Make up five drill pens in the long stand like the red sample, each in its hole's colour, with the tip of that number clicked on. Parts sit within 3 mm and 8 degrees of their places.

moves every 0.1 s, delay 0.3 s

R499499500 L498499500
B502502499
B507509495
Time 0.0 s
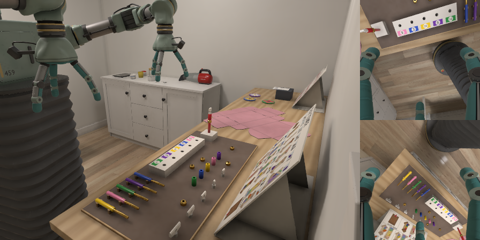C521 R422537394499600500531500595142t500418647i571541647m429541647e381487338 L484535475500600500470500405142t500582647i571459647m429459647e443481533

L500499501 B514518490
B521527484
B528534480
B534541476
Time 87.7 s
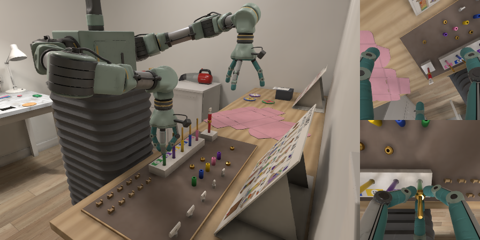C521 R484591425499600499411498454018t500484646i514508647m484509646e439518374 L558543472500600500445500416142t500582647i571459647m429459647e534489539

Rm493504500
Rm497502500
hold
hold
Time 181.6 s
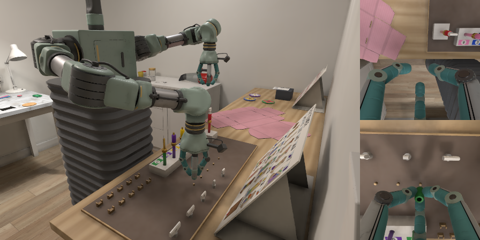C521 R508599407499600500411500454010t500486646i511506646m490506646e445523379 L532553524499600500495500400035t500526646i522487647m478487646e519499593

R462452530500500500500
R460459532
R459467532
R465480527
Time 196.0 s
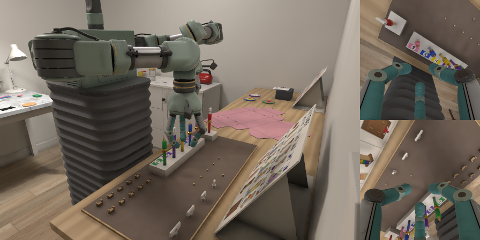C521 R505573400500600500412500548036t500474646i522513646m477513646e440512375 L512555481501600498543498410035t500526647i522487646m478487646e535496552

R533533508499523499500 L529492562502520500500
R528537507500523500500 L528494559501519500500
R523539506500522499500 L525497554501518500500
R515536504500519499500 L519501543501515500500
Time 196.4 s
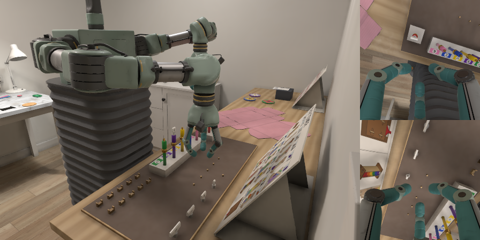C521 R518584404500600500429500570036t500474646i522513646m477513646e451520384 L522552503500600499519499402035t500526647i522487646m478487646e528496576

R508529502499515499500 L514504531501512499500
R502517500500509499500 L507504517
hold
R499501499
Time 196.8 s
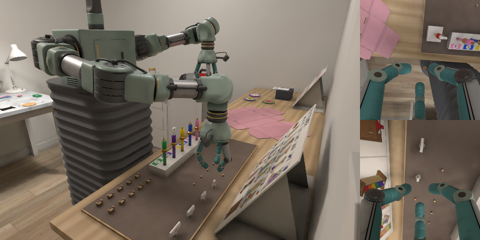C521 R526598406500600500451500587036t500474646i522513646m477513646e457529392 L531552522499600499498499400035t500526647i522487646m478487646e520499592

hold
R498499500
hold
hold
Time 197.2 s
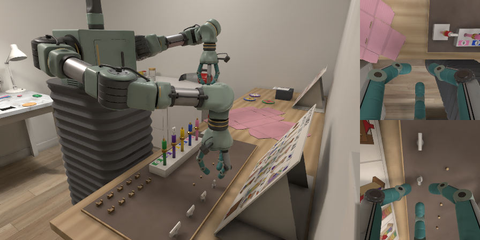C521 R526601406500600500454500589036t500474646i522513646m477513646e457531393 L532553524500600500495499400035t500526647i522487646m478487646e519500593

L498498499
L497498498
hold
hold
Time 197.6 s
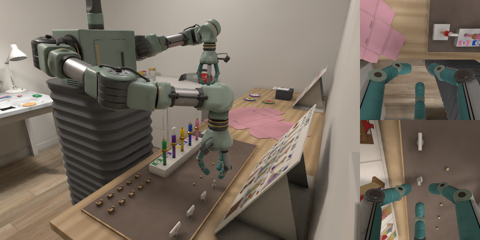C521 R526601406500600500454500589036t500474646i522513646m477513646e457531393 L532553524500600500495500400035t500526647i522487646m478487646e519500593

hold
R497508496500499500500t500502500i498499500m503499500
R496517493500497500500t500504500i496498500m504498500
R496522493500496501500
R497517497t500504500i496498500m504498500
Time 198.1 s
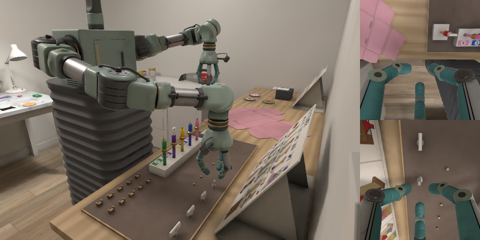C521 R526601406500600500454500589036t500474646i522513646m477513646e457531393 L532553523500600500495500400035t500526647i522487646m478487646e520500593

R498510500500498500500t500504500i496498500m504498500
R498505500i496498500m504498500
Rt500504500i496498500m504498500
Rt500504500i496498500m504497500
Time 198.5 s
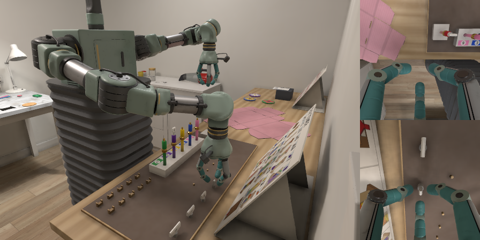C521 R526608404500600500450500587025t500480646i518510646m482510646e457535394 L532553523500600500495500400035t500526647i522487646m478487646e520500593

R498499500i496498500m504497500
Rt500504500i496498500m504497500
Rt500504501i496497500m504498500
Ri496497500m504498500
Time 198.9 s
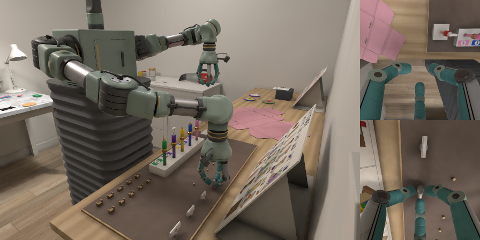C521 R526608404500600500450500587017t500484646i514508646m486508647e457535394 L532553524500600500495500400035t500526647i522487646m478487646e520500593

Rt500504500i496497500m505498500
R498496500t500506500i496497500m505497500
R498487500t500501500i500500499m505497500
R498476502t500503498i495497497m504498497
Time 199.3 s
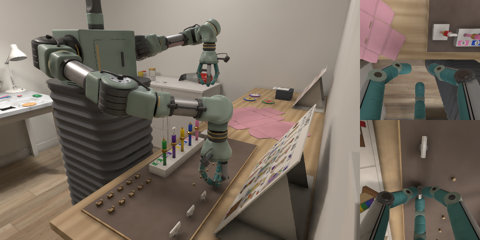C521 R526609404500600500450500587007t500488647i510506647m491505647e457535394 L532553524500600500495500400035t500526647i522487646m478487646e520500593

R496462510500501500500t500508495i489493493m510494493
R493454521t500512493i484490490m512493491
R490450534499501500500m510494493e503477497
R487453545499501501500t500512494e504477501
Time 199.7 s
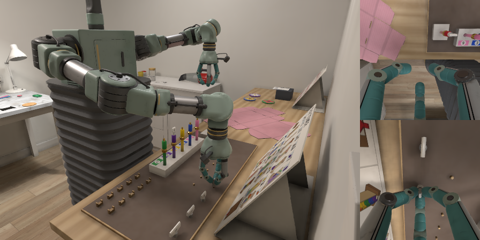C521 R526604404500600500450500587003t500489647i509506647m495503646e456531392 L532553523500600500495500400035t500526647i522487646m478487646e520500593

R485458553499501501500i487489491e509480507
R483462557t500513493i486488490m511494493
R482467559499501501500
R482470561i486488489
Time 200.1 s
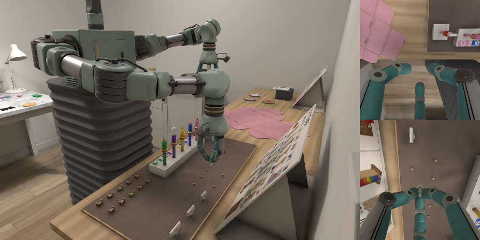C521 R523588416500600499451501587000t500490646i507505646m496502645e457523391 L532553524500600500495500400035t500526647i522487646m478487646e519500593

R482474562500501501500
R482476563500501501500
R482481562
R483485559499501501500i486487490
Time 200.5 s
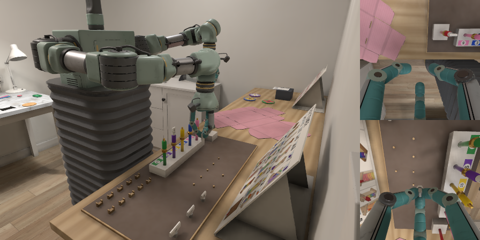C521 R517577437499600497452502588000t500490646i507505646m496502645e462517396 L532553524500600500495500400035t500526647i522487646m478487646e520500593

R486493549
R489499537500501500500
R493502521i487486490m510495494
hold
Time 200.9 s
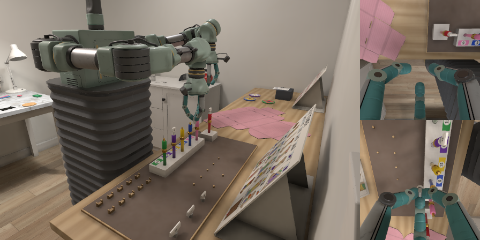C521 R511571458498600496453502588000t500490646i507505646m496502645e468514407 L532553524500600500495500400035t500526647i522487646m478487646e520500593

hold
R498499499
hold
R498500500
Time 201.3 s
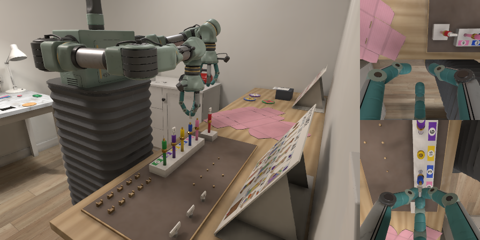C521 R509571465498600496454502589000t500490646i507505646m496502645e470515410 L532553523500600500495500400035t500526647i522487646m478487646e520500592

R499504501498501502500t501513492i487485489m509496494
R499509501495501504500
R499510501
R499508501497500502500
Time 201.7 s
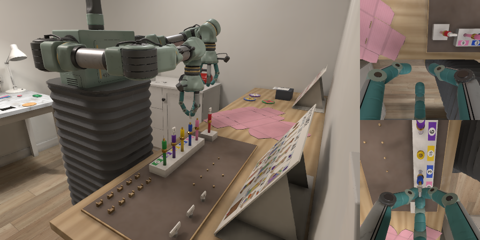C521 R509571465498600496454502589000t500490646i507505646m496502645e470516410 L532553524500600500495500400035t500526647i522487646m478487646e520500593

R499506500t501513493m508496495
R498506500
R498508499
R498510500
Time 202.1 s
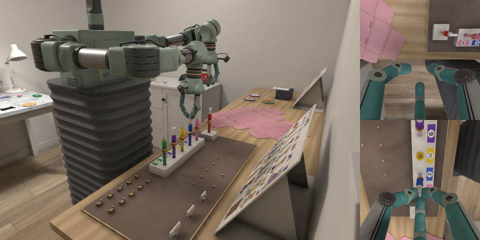C521 R509575466494599492455505589000t500490646i508504646m497502645e471516413 L532553524500600500495500400035t500526647i522487646m478487646e520500593

R498513500t501514493m507497496
R498516500
R499515499 L500499499
Rt500513493i484491490m512493491
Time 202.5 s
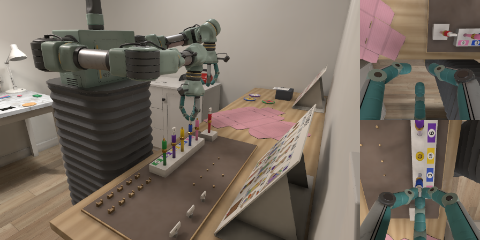C521 R509577466494599492455505589000t500490646i508504646m496502645e471518413 L532553524500600500495500400035t500526647i522487646m478487646e520500592

R498506498
R498501498
R498497499
R498493499
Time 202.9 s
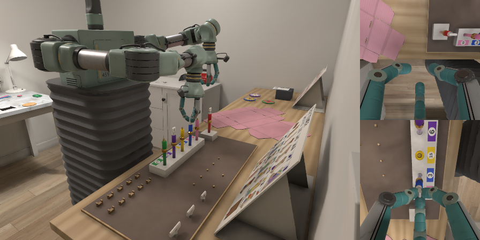C521 R509578466494599491455505589000t500490646i508504645m497502644e471518414 L532553524500600500495500400035t500526647i522487646m478487646e520500592

R498490500
R497489500
hold
hold
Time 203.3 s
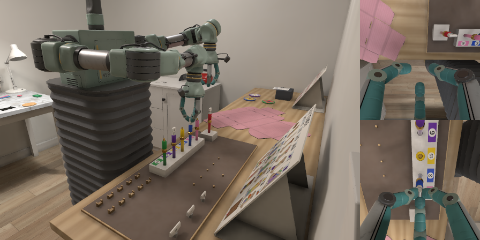C521 R509577465494599492455505589000t500490646i507505646m497502644e471517413 L532553523500600500495500400035t500526647i522487646m478487646e520500592

hold
hold
hold
hold
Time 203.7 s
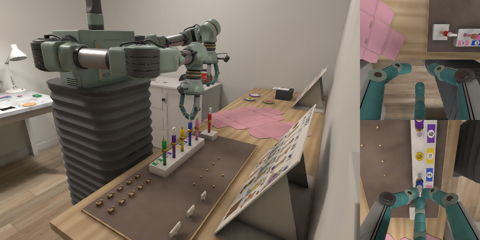C521 R509575466494599492455505589000t500490646i507505646m497502644e471516413 L532553523500600500495500400035t500526647i522487646m478487646e520500592

R497498498
Rt500512494i485488490e500504500
hold
hold
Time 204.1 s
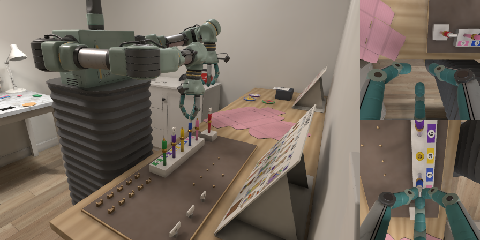C521 R509575465494599492455505589000t500490646i507505646m497502644e471516413 L532553523500600500495500400035t500526647i522487646m478487646e520500592

hold
R500503500503500505500
R501507500506500509500
R501508500506500509500
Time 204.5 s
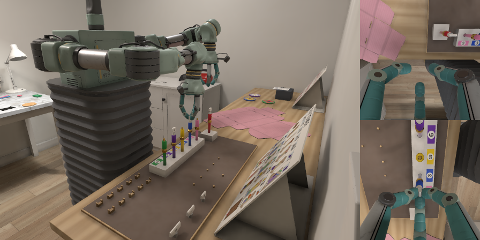C521 R509575465494599492455505589000t500490646i507505646m497502644e471517413 L532553523500600500495500400035t500526647i522487646m478487646e520500592

R500505500
hold
hold
Ri485488488m511494492
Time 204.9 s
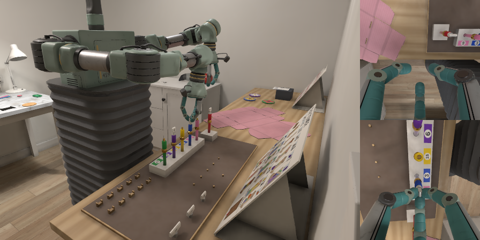C521 R509578465485599497455495589000t500490646i507505646m497502644e471519414 L532553523500600500495500400035t500526647i522487646m478487646e520500592

R498500500
hold
hold
hold
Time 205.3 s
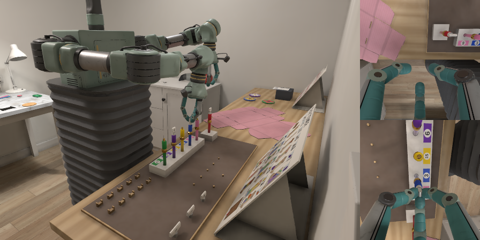C521 R509578465485599497455496589000t500490646i507505646m497502644e471519414 L532553523500600500495500400035t500526647i522487646m478487646e520500592

Rt500506497i492493495m506497497
Rt500499500i499500500m501500500
Rt500498500i501501500m499501500
Rt500497500i502501500m498501500
Rt500497500i503501500m496502500
Rt500492500i508504500m490505501
Rt500486500i513507500m484509501
Rt500489500
Rt500494500m490506501
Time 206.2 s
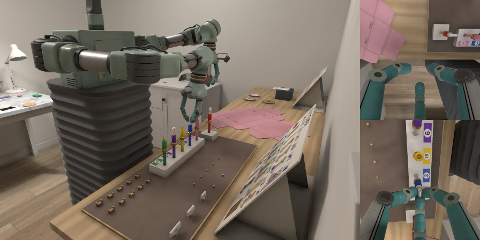C521 R509578465485599497455495589006t500486646i510507646m494503645e471520414 L532553523500600500495500400035t500526647i522487646m478487646e520500592

hold
hold
Rm499501501
R498492500
